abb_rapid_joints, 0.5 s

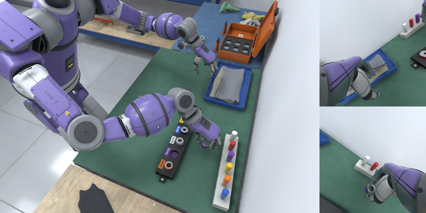R joints 81 18 -65 80 26 -73 55, 620 -33 54, 0 0 -100, 100 1 0, 23, tips 15 29 124, 23 68 125, 6 67 125, -10 43 56. L joints 40 51 -13 110 40 -73 25, 511 321 83, 0 0 -100, -100 -1 0, 42, tips 15 -19 124, 23 -76 126, 6 -75 125, -10 -40 66. Torso joints 437. Base. Camera 648 -516 731, -27 63 -73, 92 40 0
T_ROB_R: MoveAbsJ [80.9,17.9,-65.0,79.7,25.7,-73.0,55.4], vmax, fine, tool0;
T_ROB_R: g_MoveTo 23.0;
T_ROB_R: Set_thumb [15.4,29.1,124.0];
T_ROB_R: Set_index [23.4,67.6,125.1];
T_ROB_R: Set_middle [6.3,66.6,124.6];
T_ROB_R: Set_ring [-10.1,42.9,55.8];
T_ROB_L: MoveAbsJ [39.6,50.8,-12.7,110.3,39.7,-72.5,25.4], vmax, fine, tool0;
T_ROB_L: g_MoveTo 41.7;
T_ROB_L: Set_thumb [14.6,-18.8,124.3];
T_ROB_L: Set_index [23.3,-75.6,125.5];
T_ROB_L: Set_middle [6.1,-75.4,125.3];
T_ROB_L: Set_ring [-9.8,-40.3,66.2];
Set_torso [437.1];
Set_base [0.0,0.0,0.0];

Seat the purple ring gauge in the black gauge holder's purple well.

T_ROB_R: MoveAbsJ [77.9,26.5,-65.2,93.4,26.0,-76.8,58.8], vmax, fine, tool0;
T_ROB_R: g_MoveTo 8.5;
T_ROB_R: Set_thumb [16.3,41.5,120.8];
T_ROB_R: Set_index [22.7,61.1,124.0];
T_ROB_R: Set_middle [6.1,61.1,123.0];
T_ROB_R: Set_ring [-10.1,42.1,56.3];
T_ROB_L: MoveAbsJ [39.6,50.9,-12.7,110.4,39.7,-72.6,25.4], vmax, fine, tool0;
T_ROB_L: g_MoveTo 41.4;
T_ROB_L: Set_thumb [14.7,-18.2,124.3];
T_ROB_L: Set_middle [6.1,-75.5,125.3];
T_ROB_L: Set_ring [-9.8,-40.3,66.3];
Set_base [0.0,0.2,0.0];
